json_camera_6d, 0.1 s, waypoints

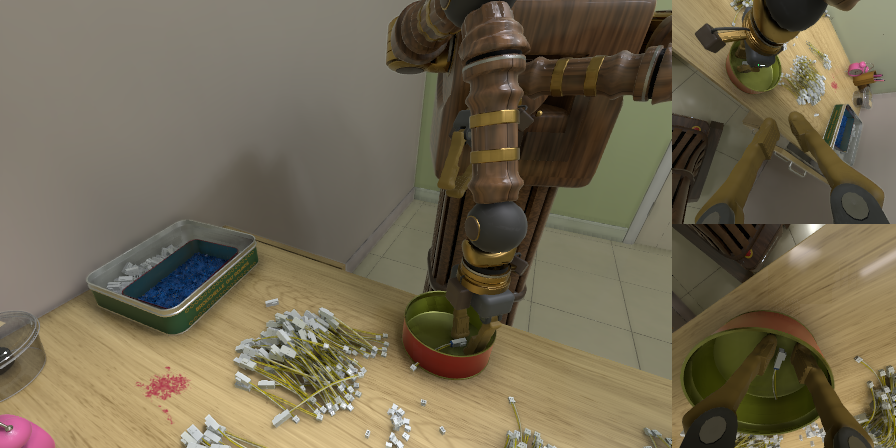R 211 183 547, 2 87 50, 26 48 -84, 20. L 197 -65 580, -45 89 -6, -69 -39 -60, 14. Camera 1204, -1 -87 -50
{"right": {"position": [0.211, 0.183, 0.547], "rotation": [0.965, -0.144, 0.217, 0.260, 0.477, -0.840], "gripper": 0.020}, "left": {"position": [0.197, -0.065, 0.580], "rotation": [0.561, 0.228, -0.796, -0.694, -0.393, -0.603], "gripper": 0.014}}

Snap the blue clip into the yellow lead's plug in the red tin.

{"right": {"position": [0.208, 0.174, 0.542], "rotation": [0.967, -0.143, 0.210, 0.253, 0.476, -0.842], "gripper": 0.020}, "left": {"position": [0.198, -0.065, 0.580], "rotation": [0.558, 0.242, -0.794, -0.692, -0.393, -0.606], "gripper": 0.014}}
